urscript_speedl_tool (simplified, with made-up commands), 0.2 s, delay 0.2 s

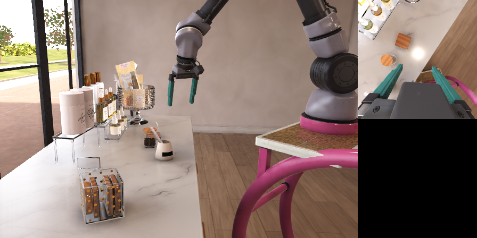R 12 195 1088, -9 96 26, 89 -4 46, 80. Camera 358, 0 24 97, 100 -2 0

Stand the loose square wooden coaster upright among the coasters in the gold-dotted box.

speedl(in_tool([0.053, -0.147, 0.204, -0.15, 0.42, 0.46]), a=5)
rq_move(0)
